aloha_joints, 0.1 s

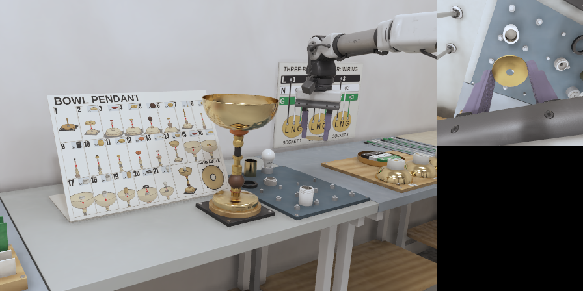R joints -106 106 92 116 76 81 -135, 538 319 191, 1 -1 -100, 80 60 0, 45. Torso joints 650. Base. Camera -248 1183 425, 80 -56 -23, -57 -82 4
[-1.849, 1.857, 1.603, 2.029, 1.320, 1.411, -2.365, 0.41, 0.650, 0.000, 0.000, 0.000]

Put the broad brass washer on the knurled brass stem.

[-1.837, 1.898, 1.540, 1.923, 1.253, 1.486, -2.288, 0.36, 0.650, 0.000, 0.000, 0.000]
